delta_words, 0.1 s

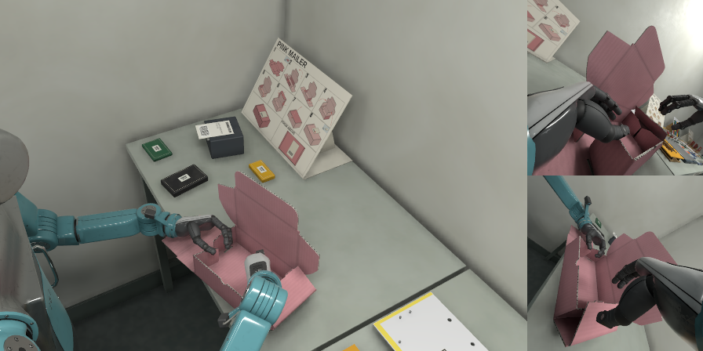R 4 896 652, 18 94 28, -19 -24 95, 62, tips 15 9 124, 21 85 125, 4 86 125. L -108 961 816, 56 7 -83, -83 15 -54, 24, tips 17 -27 125, 21 -66 126, 4 -67 126. Base. Camera 1037, 0 66 75, 100 0 0

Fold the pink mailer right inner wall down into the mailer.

R right 23 down 4 near 8 tipaway 9 open 1t500500500i500499500m500499500 L left 1 down 14 tipaway 0 open 2t480503498i500500500m500501499 B500500500
